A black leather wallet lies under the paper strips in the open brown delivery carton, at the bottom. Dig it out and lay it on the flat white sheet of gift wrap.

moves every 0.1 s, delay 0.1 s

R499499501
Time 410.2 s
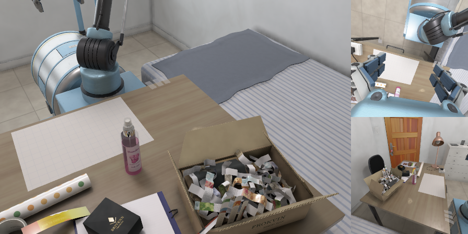C539 R407590504500600500584500555120

R504500496500498500500
R512503489500495500500
R522505480500491500500
R531507472500488499500
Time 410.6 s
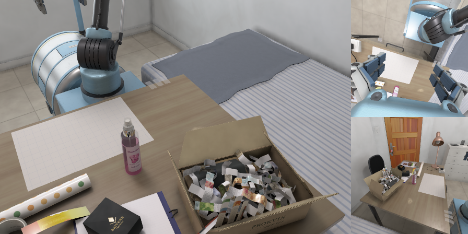C539 R412592499499600500580501560120

R537507467500486499500
R539508466500485499500
R540508465499484499500
R541509465499484498500
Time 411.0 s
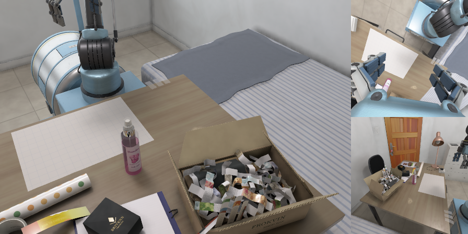C539 R429595484498600500565501576120

R541509465500485498500
R541509465500485499500
R541508464500485499500
R541508465499485499497
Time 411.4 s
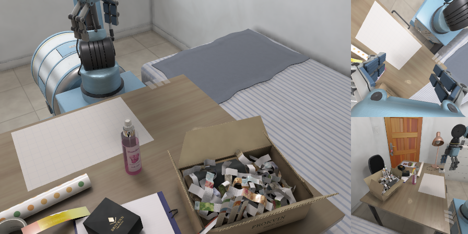C539 R446599469499600501547500588120

R540508465499485499500
R540508465500485499500
R541508464500485498500
R541509464500485499500
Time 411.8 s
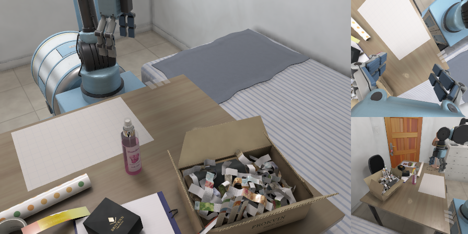C539 R463603454499600500527500596117

R540509464499484499500
R541509464499484499500
R540508465500485499500
R540508464500485499497
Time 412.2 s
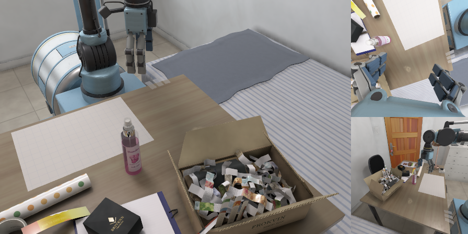C539 R480607439499600500505500600117

R540508465500485499500
R540508465499485499500
R540508465499485499500
R540508466500486499500
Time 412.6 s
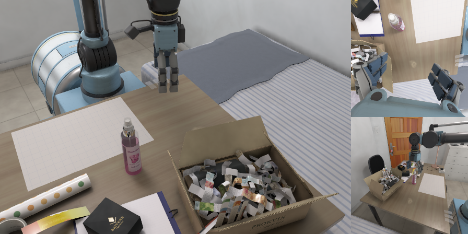C539 R497611424500600500483500598114

R541508465500488500500
R540508465499493500500
R540509465499497499500
R540509465
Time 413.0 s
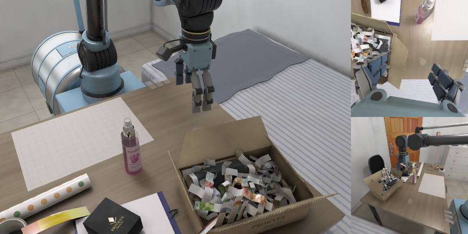C539 R514615408499600500471500596114

R540509465
R540509466
R540509466
R540509466
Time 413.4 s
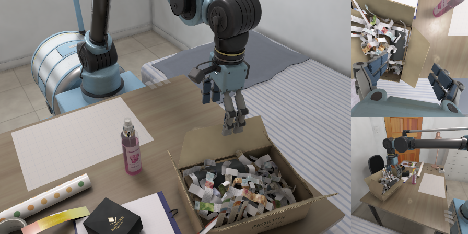C539 R531619393499600500471499596114

R539508467
R537508468
R530506474
R522505481
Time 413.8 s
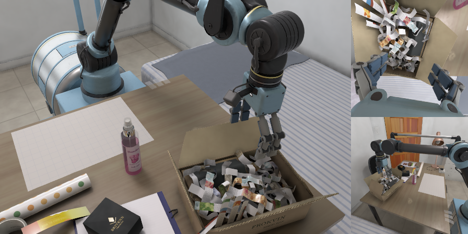C539 R546624380499600500471499596114

R512501489
hold
R499498500
hold
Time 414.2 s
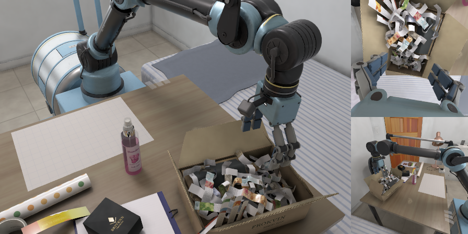C539 R550624377500600500471500596114

hold
hold
R500498501
R499497502
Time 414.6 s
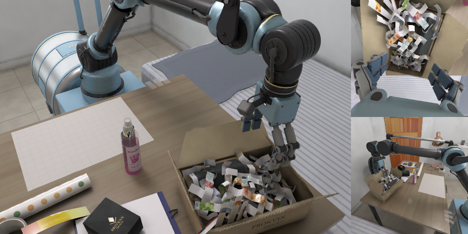C539 R550624377500600500471500596114

R499496502
R499497501
hold
hold
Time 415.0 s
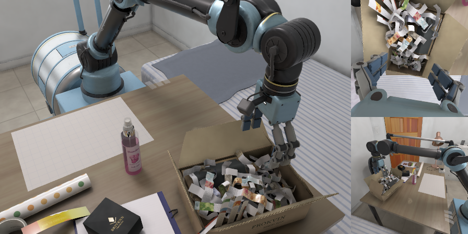C539 R550624377500600500471500596114

R501510501
R503523501
R504533501
R505535502
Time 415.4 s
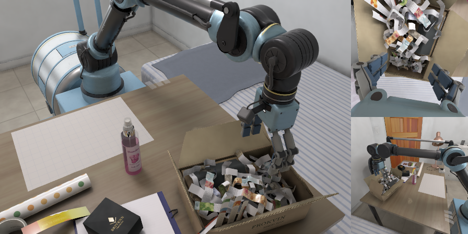C539 R551632377500600500471500596114

R507532503
R510525504
R516512505
R522500507
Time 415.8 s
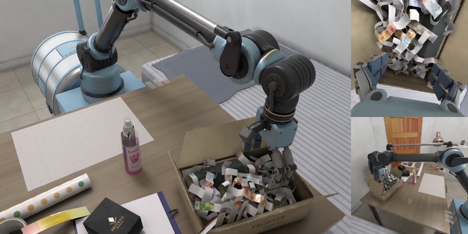C539 R555644378500600500471500596114

R524491509
R524489509
R524490509
R525491509
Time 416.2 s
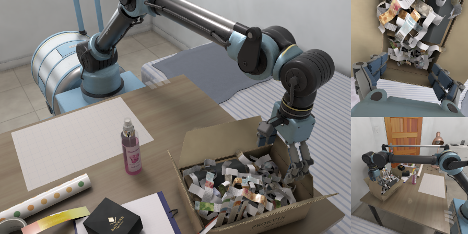C539 R566640381500600500471500596114

R523493509
R519495508
R511497505
hold
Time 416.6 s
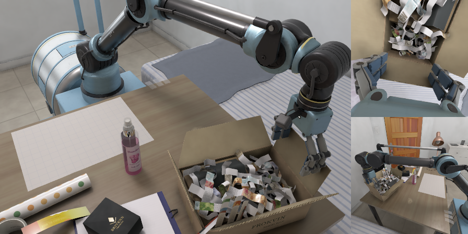C539 R574639384500600500471500596114

R500498501
hold
hold
hold
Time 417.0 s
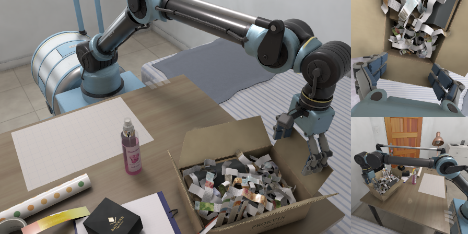C539 R574639384500600500471500596114

R488502501499500499487
R476506502497500499471
R468512503496500499500
R470519505496500499500
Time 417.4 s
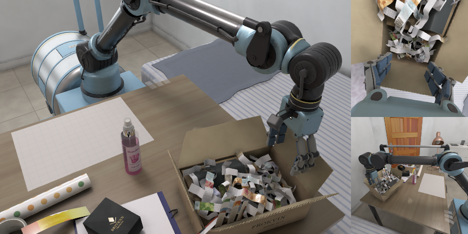C539 R566642385501600496471504596084

R479528506
R490536507499500500500
R497538505
R499533504
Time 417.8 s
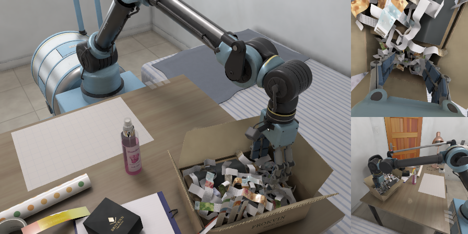C539 R560656387502600494471507596085

R500527502
R500521501
R500512501
hold
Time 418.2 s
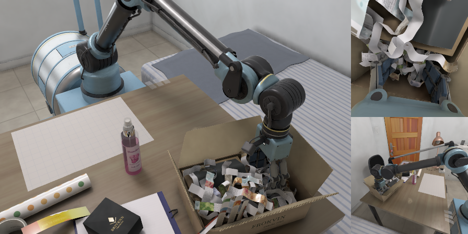C539 R560666387502600494471506596085

hold
hold
hold
hold
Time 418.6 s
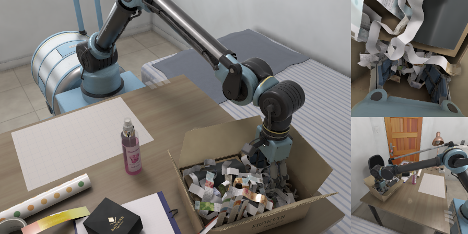C539 R560666387502600494471506596085

hold
R499500500
R499502500
R499504501
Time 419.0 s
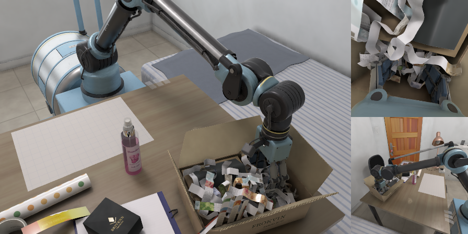C539 R560667387502600494471506596085

R500505501
R500505501
R500506500
R500505500
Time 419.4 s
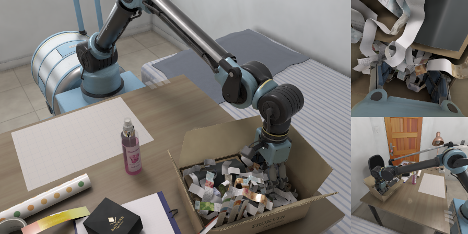C539 R560669387502600494471506596086

R500507500
R499499501
hold
hold
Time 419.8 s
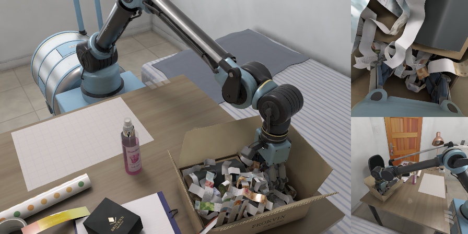C539 R560668387502600494471506595085

R500500500
hold
hold
R502499494
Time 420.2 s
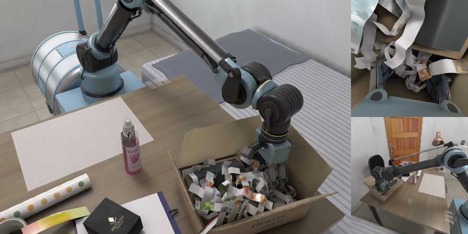C539 R560669387502600494471506596085

R504499489
R504500486
R503499488
R502499490
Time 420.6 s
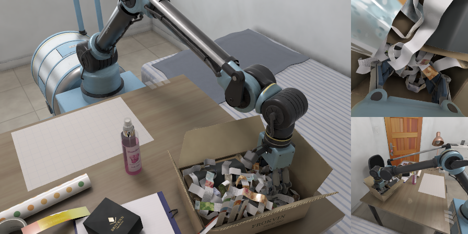C539 R562669382502600494471506596085

R502498493
R500491498
R499481502
R498470506
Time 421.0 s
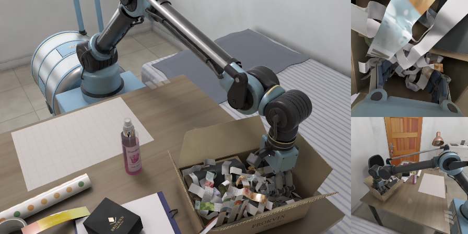C539 R562665381502600494471506596085

R498466507
R498476506
hold
R499498501
